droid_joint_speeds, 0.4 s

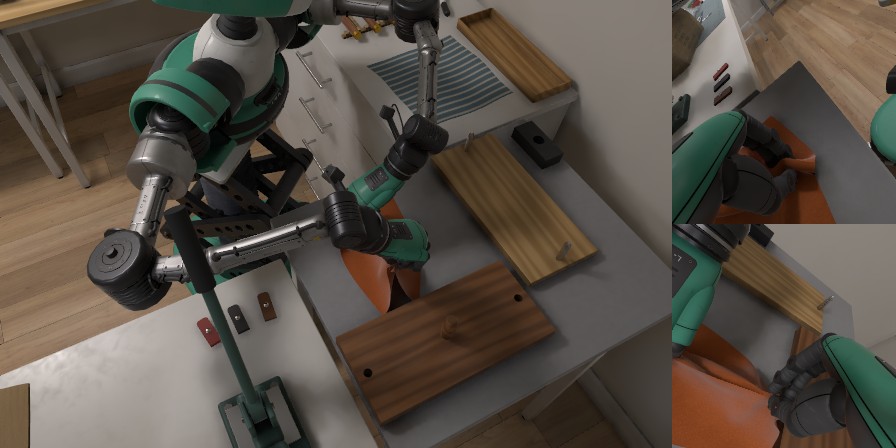R joints 101 77 -71 110 101 -69 -9, 516 -264 975, 1 1 -100, 73 68 1, 0, tips 18 41 123, 24 54 126, 5 49 123, -10 43 56, -22 41 51. L joints 111 8 -96 82 131 -67 -66, 408 -144 895, 0 -2 -100, 66 76 -1, 0, tips 17 -43 121, 22 -56 125, 6 -53 123, -10 -41 58, -21 -40 52. Torso joints 163. Base. Camera 608 -748 1784, -22 52 -82, 92 40 0

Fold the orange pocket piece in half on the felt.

[0.00, 0.01, 0.00, 0.01, 0.00, 0.00, 0.00, 1.00, 0.000, 0.000, 0.000, 0.000, 0.000, 0.000, 0.000, 0.000, 0.000, 0.000, 0.000, 0.000, 0.000, 0.000, 0.000, 0.07, 0.00, 0.09, 0.02, 0.03, -0.07, 0.09, 1.00, -0.002, 0.003, 0.000, 0.002, 0.003, 0.003, 0.001, 0.002, 0.001, 0.002, -0.003, -0.003, -0.001, -0.003, -0.002, 0.000, 0.000, 0.000, 0.000]
